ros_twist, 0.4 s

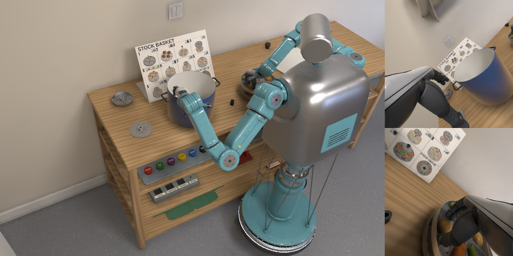R 433 15 917, 4 -1 -100, 97 -24 4, 46, tips 15 16 125, 21 77 125, 4 77 125. L 292 520 1092, 34 -6 -94, -92 16 -34, 96, tips 15 12 123, 21 -106 124, 4 -106 125. Base. Camera -748 1096 2128, 61 -37 -70, -50 -87 3

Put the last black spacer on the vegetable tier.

right_twist: {linear: {x: -0.011, y: 0.067, z: 0.051}, angular: {x: 0.13, y: 0.00, z: 0.14}}
right_gripper: {position: 0.048}
right_thumb: {thumb_x: 0.000, thumb_y: 0.000, thumb_z: 0.000}
right_index: {index_x: 0.000, index_y: 0.000, index_z: 0.000}
right_middle: {middle_x: 0.002, middle_y: 0.001, middle_z: 0.000}
left_twist: {linear: {x: 0.000, y: 0.000, z: 0.000}, angular: {x: 0.00, y: 0.00, z: 0.00}}
left_gripper: {position: 0.096}
left_thumb: {thumb_x: 0.000, thumb_y: 0.000, thumb_z: 0.000}
left_index: {index_x: 0.000, index_y: 0.000, index_z: 0.000}
left_middle: {middle_x: 0.000, middle_y: 0.000, middle_z: 0.000}
cmd_vel: {linear: {x: 0.000, y: 0.000}, angular: {z: 0.000}}
